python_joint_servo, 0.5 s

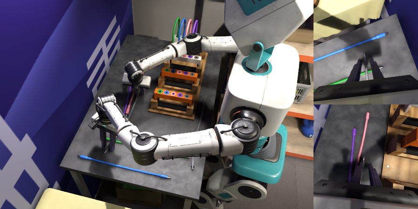R joints 76 1 -85 54 60 -100 -47, 564 -86 28, 8 -35 -93, -98 -18 -2, 23. L joints 84 30 -98 69 80 -84 -54, 567 259 16, 1 20 -98, 100 -8 0, 32. Torso joints 302. Base. Camera 116 804 1120, 24 -59 -77, -93 -37 0
right.servo_j([1.332, 0.011, -1.486, 0.948, 1.048, -1.739, -0.826])
right.gripper.move(0.023)
left.servo_j([1.466, 0.523, -1.719, 1.205, 1.396, -1.472, -0.938])
left.gripper.move(0.032)
torso.move(0.302)
base.move(0.000, 0.000, 0.000)

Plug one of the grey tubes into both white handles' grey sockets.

right.servo_j([1.317, 0.009, -1.492, 0.926, 1.051, -1.725, -0.843])
right.gripper.move(0.000)
left.servo_j([1.467, 0.522, -1.718, 1.203, 1.396, -1.472, -0.938])
left.gripper.move(0.000)
torso.move(0.301)
